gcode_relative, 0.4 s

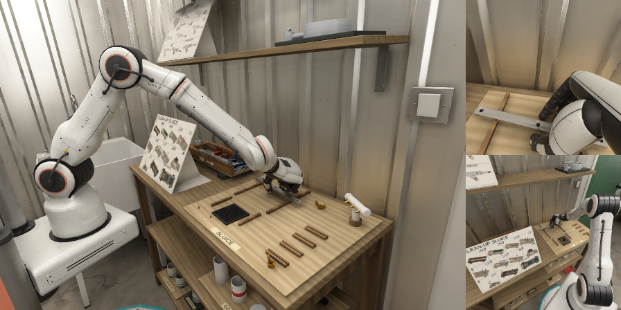R 589 -405 32, 29 37 -88, 85 -53 6, 16, tips 22 39 177, 21 92 178, 9 62 106, -14 57 94, -30 55 85. Base. Camera -213 -814 483, 75 57 -33, 58 -81 -7

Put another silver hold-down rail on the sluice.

G91 G1 X0.0 Y0.0 Z0.0 A0.0 B0.0 C0.0 S6.6
M100 (thumb) 0.4 3.8 0.3
M100 (index) 1.3 -6.8 0.2
